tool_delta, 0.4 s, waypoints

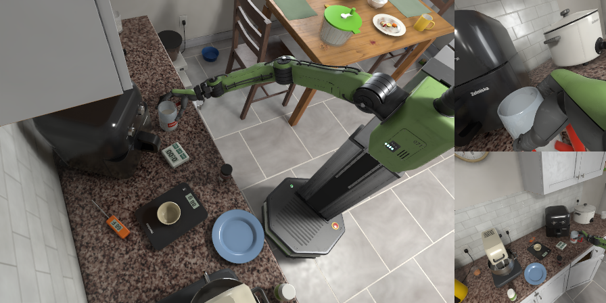R -134 919 686, -49 50 -71, -86 -15 49, 72, tips 15 3 125, 21 94 127, 4 87 125, -13 90 122. Camera 1004, 10 87 49, 99 -12 0

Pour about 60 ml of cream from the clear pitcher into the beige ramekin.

R506501498501500500485t502540494i499484502m500488498r500500500
